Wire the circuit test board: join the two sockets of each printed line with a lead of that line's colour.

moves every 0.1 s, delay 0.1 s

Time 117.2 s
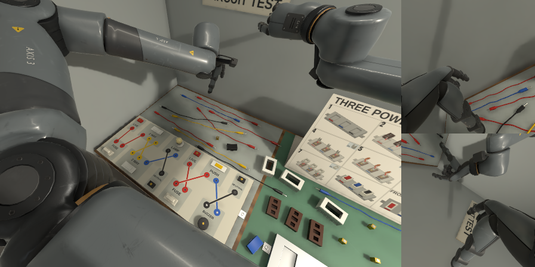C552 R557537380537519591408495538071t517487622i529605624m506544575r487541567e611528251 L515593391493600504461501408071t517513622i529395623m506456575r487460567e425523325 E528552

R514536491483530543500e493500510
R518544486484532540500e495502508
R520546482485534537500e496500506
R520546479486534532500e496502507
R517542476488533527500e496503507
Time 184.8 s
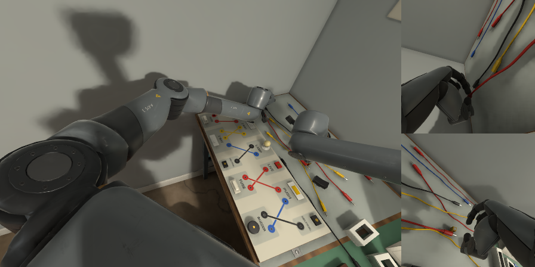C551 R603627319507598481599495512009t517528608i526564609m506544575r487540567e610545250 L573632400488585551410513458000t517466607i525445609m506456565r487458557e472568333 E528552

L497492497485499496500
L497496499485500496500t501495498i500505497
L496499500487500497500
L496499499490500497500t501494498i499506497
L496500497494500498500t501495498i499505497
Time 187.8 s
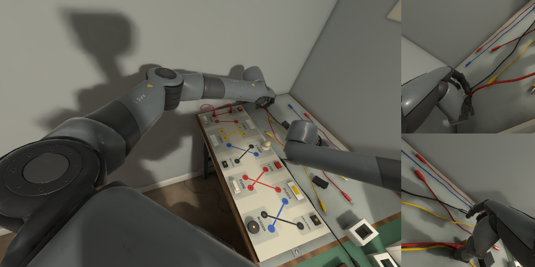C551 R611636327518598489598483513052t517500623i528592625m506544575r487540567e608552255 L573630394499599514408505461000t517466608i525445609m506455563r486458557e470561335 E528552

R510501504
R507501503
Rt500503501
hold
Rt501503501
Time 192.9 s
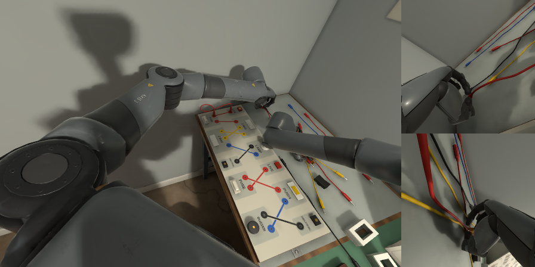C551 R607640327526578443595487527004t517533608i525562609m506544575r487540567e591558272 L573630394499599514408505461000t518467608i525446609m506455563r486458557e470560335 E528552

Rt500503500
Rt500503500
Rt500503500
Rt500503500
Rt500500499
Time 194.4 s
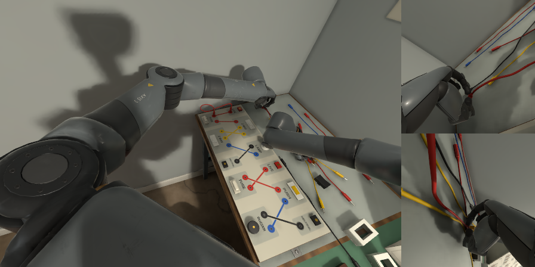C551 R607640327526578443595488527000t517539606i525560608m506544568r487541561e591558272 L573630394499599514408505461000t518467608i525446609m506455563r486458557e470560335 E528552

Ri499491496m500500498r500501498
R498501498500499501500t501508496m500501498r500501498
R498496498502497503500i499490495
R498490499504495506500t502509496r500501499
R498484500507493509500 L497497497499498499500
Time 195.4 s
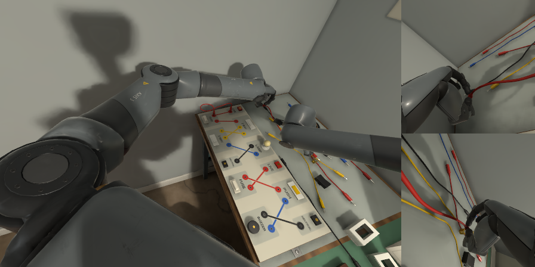C551 R606629328519590460590500543000t517539607i525560609m506545565r486543557e604545260 L573626393506600507414508449000t518467608i525446609m506455563r486458557e466560336 E528552

R496479506507492510500 L494485496493485492500
R495480507507493510500 L493485495493485493500
R494480508507493509500 L491486493492485493500
R494481509507492509500 L490485492492485493500t501493496i499506496e504498500
R494481511507492510500 L489485491493485494500t501494497i500505497
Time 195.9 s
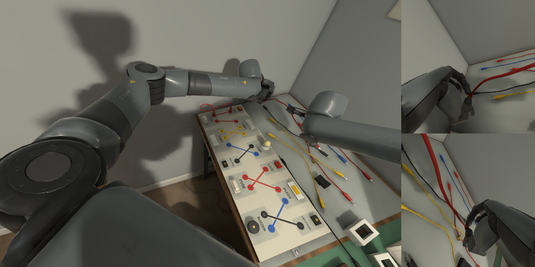C551 R604618333506597475582509557000t517539607i525560609m506545565r486543557e610539249 L571618391519598497434510426000t517466608i525445609m506455563r486458557e457560338 E528552

R493481511506493510500 L489485490493485494500i500504497
R492483512506493509500 L488486488492485494500i499505497
R492483513506493509500e504495489 L487485488493485494500
R492484514506493509500 L485486486493485495500
R491484515506493509500 L485486485493485495500t501493497i499506497
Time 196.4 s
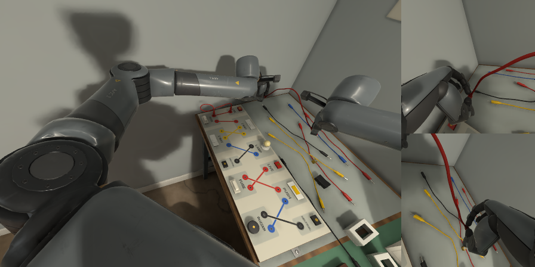C551 R601608340492599487570515570000t517539607i525560609m506545565r486543557e613535243 L566609385532594491459506409000t517466608i525445609m506455563r486458557e448559338 E528552

R491486514506493509500 L485486484493484496500t501494497i499505497
R491487514506493509500 L485487483493484496500t502493497i500506497
R491488515506494509500 L485488482494484496500t502492496i500507496
R490488515506494509500 L484489482494484496500t502491496i499508495
R490489515505494509500 L484489482494484496500t502490495i499509494e511497502
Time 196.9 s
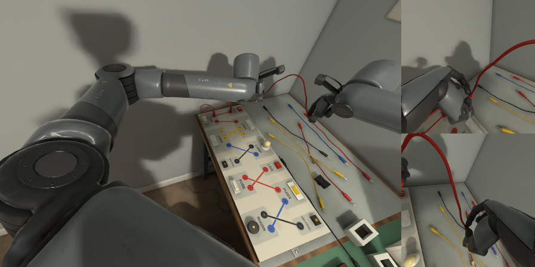C551 R596600349476597496557518580000t517539607i525560609m506545565r486543557e613535242 L559601377543590492488496401000t517466608i525445609m506455563r486458557e440560337 E528552

R491491515505494509500 L484490482494484497500t502489495i499510494
R491492514505494509500 L484490482494484497500
R491493512505494508500 L485492482495484497500
R492494511505494508500 L486493483495484497500
R492495510505495508500 L486493484495483497500
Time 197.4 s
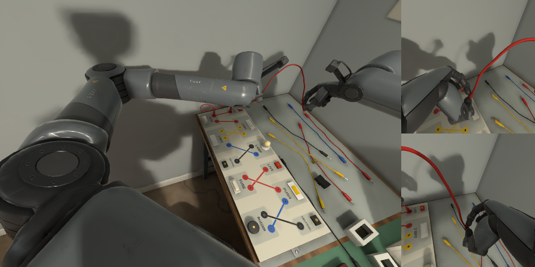C551 R592594357460592501544518588000t517539607i525560609m506545565r486543557e613537244 L552594367552586498519486403000t517466608i525445609m506455563r486458557e436559336 E528552

R493496509505495508500 L488494486496483497500
R494497507505495508500 L490496487496483497500
R495499505505495508500 L492498489496483497500
R496500503504496508500 L493499491497484498500e530501504
R497500501503498505500 L495499494498486498500t502490495i499509494
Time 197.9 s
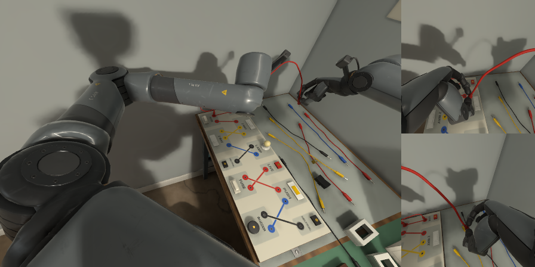C551 R589591362446584504532515594000t517539607i525560609m506545565r486543557e613541246 L547591360556582509548477415000t517466608i525445609m506455563r486458557e438561336 E528552

R497500499501499502500 L497499497498489498500t502492496i499508495
L497501499499494499500t502495497i500505497
Lr500499500
hold
hold
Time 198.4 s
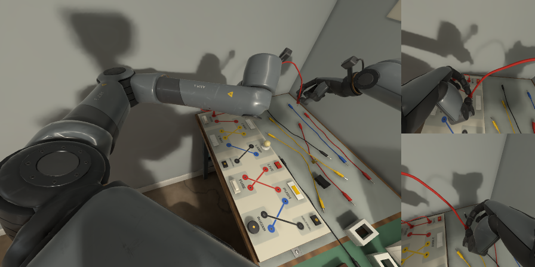C551 R588591363442581505529515595000t517539607i525560609m506545565r486543557e613543245 L546590358556581517561474425000t518466608i525445609m506455563r486457556e441562337 E528552

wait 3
R497500498 L497501500
hold
L497501500
hold
hold
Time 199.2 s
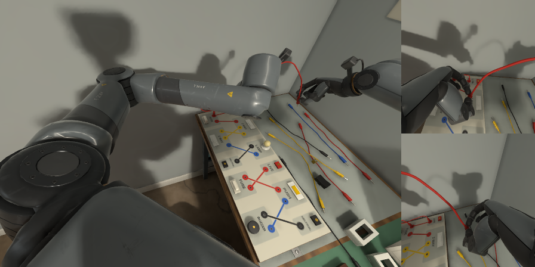C551 R588591362442581505529515595000t517539607i525560609m506545565r486543557e613543245 L546591359556581516560474425000t518466608i525445609m506455563r486457556e441562337 E528552

B500500505
B500500518
R497500500 L497500501 B500500537
R495500501 L495501502 B500500553
R493500502 B500500560
L494501501 B500500558
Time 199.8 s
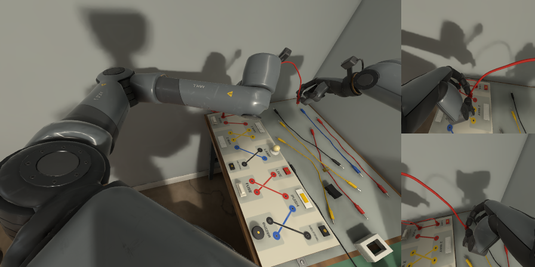C551 R588591363442581505529515595000t517539607i525560609m506545565r486543557e612543246 L545590359555582517561474425000t518466608i525445609m506455563r486457556e440562337 E528552

L497500499 B499500548
L500499497500499500500 B500500536
R500500496 B500500518
R500501498 L500501499500500500500
R500501499 L500502500
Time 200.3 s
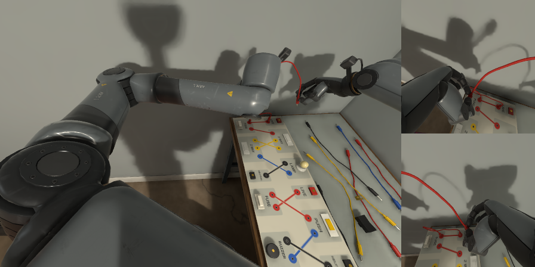C551 R588591363442581505529515595000t517539607i525560609m506545565r486543557e613543246 L546590359556581517561474425000t518466608i525445609m506455563r486457556e441562337 E528552

R499500498
hold
hold
L497500500
hold
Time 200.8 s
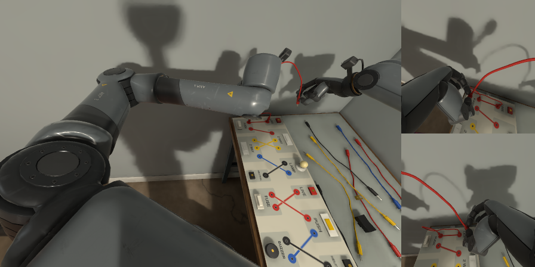C551 R588591362442581505529515595000t517539607i525560609m506545565r486543557e613543245 L546591359556581517561474425000t518466608i525445609m506455563r486457556e441562337 E528552

hold
R498506500500500504500 L501499500503499497500
R498515502500500509500 L505497502507498493500
R499532506499499513500 L512496507509496492500
R500545510497499516500 L517497510509493492500
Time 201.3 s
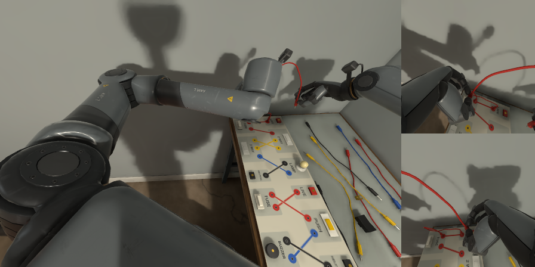C551 R588595364435576505527518595000t517539607i525560609m506545565r486543557e613546246 L548589360560577523561475425000t518466608i525445609m506455563r486457556e441563337 E528552

R502551513496500517500 L517509509509491494500
R502546513497500517500 L513524507508489496500t501495498e543519495
R500534508497500514500 L507539504507489498500t501493497e539536488
R499518504498500510500e464522534 L501548501505490499500t501494497e534547482
R503498505501500506500e465517530 L498546499504493500500t501493497i500506496e528544478
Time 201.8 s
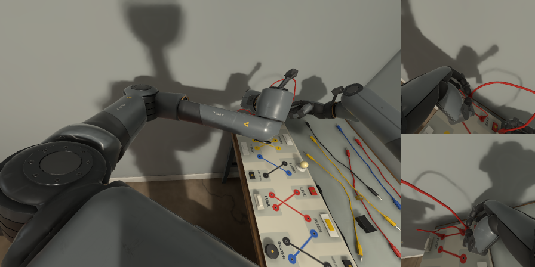C551 R590617370415553499518531593000t517539607i525560609m506545565r486543557e601565259 L556601364559567545572481433000t517466608i525445609m506455563r486457556e452572334 E528552

R501497499500500504500e467517524 L498541498503495500500t501494498i500505497e525536478
R491511488495500505500e471517518 L498539498502495500500t501495498e524532478
R486513486495499504500e481508512 L498536499502496500500e523528477
R491503490 L499529500501497500500e522522479
L498516499e520511487
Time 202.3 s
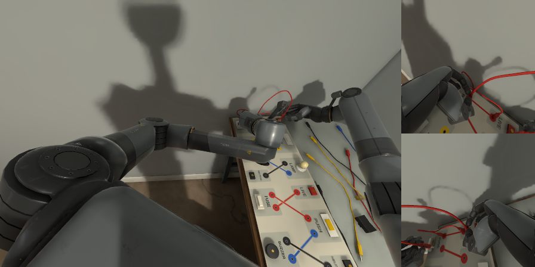C551 R589621371411545496514536592000t517539607i525560609m506545565r486543557e588577267 L556622364553566553579485440000t517466608i525445609m506455563r486457556e457593323 E528552

hold
hold
L497500501
R494497493
hold
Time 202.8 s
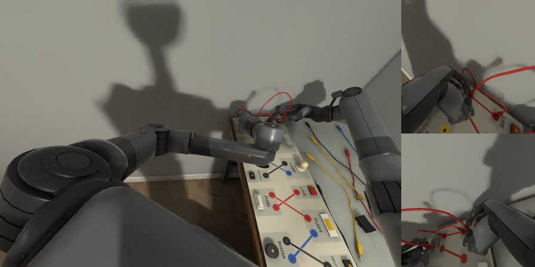C551 R590620371411545496514535592000t517539607i525560609m506545565r486543557e588577268 L556624364553566554579485441000t517466608i525445609m506455563r486457556e458597320 E528552

hold
hold
L499500499e519507491
Le521519478
Le522524470
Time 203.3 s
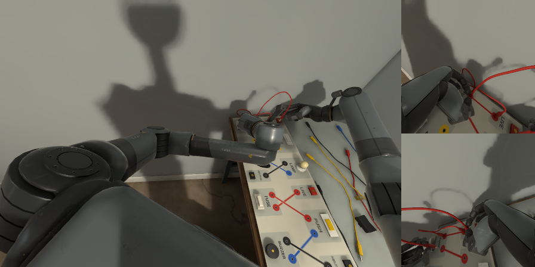C551 R589620371411545496514535592000t517539607i525560609m506545565r486543557e589577267 L556624364553566554579485441000t517466608i525445609m506455563r486457556e458598319 E528552

Lt501494497e524522467
Lt501493497e526519467
L499501500501500499500t502492496i500507496e527515467
L499501500t502491495i499508495e525508474
Lt502490495i499509495e520500488
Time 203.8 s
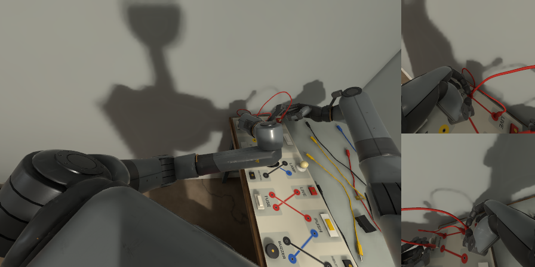C551 R589620371411545496514535592000t517539607i525560609m506545564r486543557e589577267 L556624364553566553579485441000t517466608i525445609m506455563r486457556e463612301 E528552

Lt502492496i500507496
Lt501495498i499504498
hold
L498501500t501494497i499505497
L496505499502500501500
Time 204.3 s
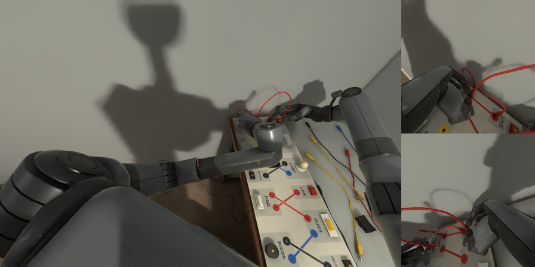C551 R589620371411545496514535592000t517539607i525560609m506545564r486543557e589577267 L556624364553565554579485441000t517466608i525445609m506455563r486457556e465614297 E528552

L495511499503500503500t502493497i500507496
L495512500
L496510500501500501500
L496508500
L495506500
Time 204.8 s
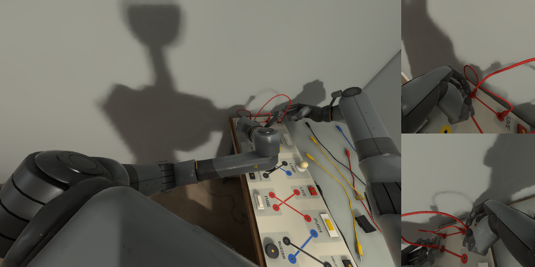C551 R589620371411545496514535592000t517539607i525560609m506545564r486543557e589577267 L554629364551565556579489440000t517466608i525445609m506455563r486457556e463614297 E528552

L496504500
L497504499499500500500
L497503499495500505500t501492496
L497502499491500510500t501490495i499508495
L498500499493500509500t501492497i500506497
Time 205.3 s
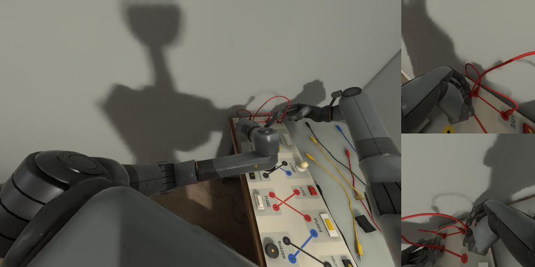C551 R589620371411545496514535592000t517539607i525560609m506545565r486543557e589577267 L554631364548571553580490441000t518467608i525446609m506455563r486457556e464615296 E528552

L498501499497500504500
Li499507496
Lt501490495i499508495
Lt501489494i499509494
Lt502486493i499511493
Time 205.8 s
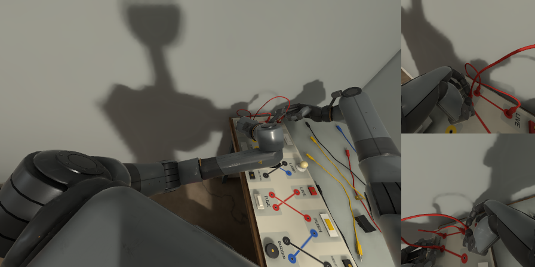C551 R589620371411545496514535592000t517539607i525560609m506545564r486543557e589577267 L553631364543576549580492441000t518466608i525446609m506455563r486457556e467613297 E528552

L498502501500500499500t503480489i499517488m500500501r500501501
L498504501501500498500t504474484i498522483
L497506501t505474484
L497507501i498522482r500500499
L497507501t505474483m500500499
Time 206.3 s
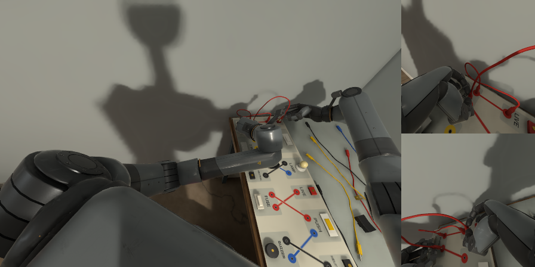C551 R589620371411545496514535592000t517539607i525560609m506545565r486543557e589577267 L554631364545574550580491441000t517466608i525446609m506455564r487458557e466614297 E528552

hold
L497504501
hold
Lt504477486i498520485
L497503501t501490495i499509494
L497502501t500501500i500499500
L497501501499500501500
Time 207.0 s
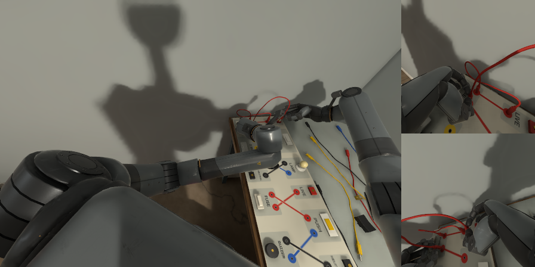C551 R589620371411545496514535592000t517539607i525560609m506545564r486543557e588577267 L554632364545574550580491441000t517466608i525446609m506455563r486458556e466614297 E528552

L497499501498500503500t500502500i500497500
L499496501494499506500t500502499i500497500
L500494501491499509500t500504499i500495500m500500501r500500501
R496498492 L501493500489500510500t501503499i501495500m500501505r500501505
L501493500489500511500t501501500m500502507e534478513
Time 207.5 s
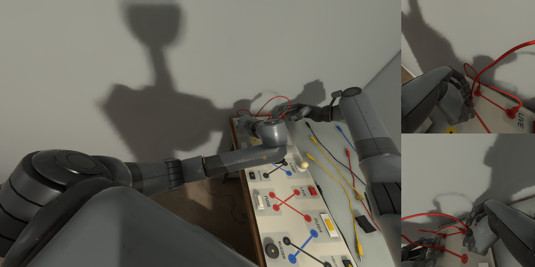C551 R589620371411545496514535592000t517539607i525560609m506545565r486543557e589577267 L553631364537582544581494442005t517470608i525442609m506455563r486458556e471612298 E528552

R496498493 L501493500489500511500t500498500m500501507r500501505
R496498493 L500493501489500511500t500497500m500500506r500501505
L500494500488500511500m500499504r500501505e534471512
L499494500489500511500m500499503e531468514
L499496500493500507500e526474509
